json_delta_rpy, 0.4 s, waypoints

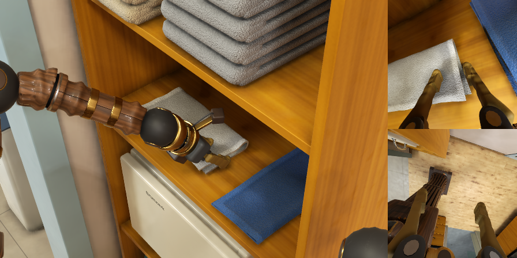R 388 -195 1400, 0 0 -100, 0 -100 0, 100. L 593 309 1262, 65 2 -76, -7 -99 -9, 45. Camera 27 -363 2137, 45 58 -68, 77 -63 -4

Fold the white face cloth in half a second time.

{"right": {"position": {"x": 0.3, "y": -0.1, "z": -0.1}}, "left": {"position": {"x": 1.2, "y": -0.1, "z": -2.3}, "rotation": {"roll": 0.3, "pitch": 0.0, "yaw": -0.1}, "grip": 0.35}}
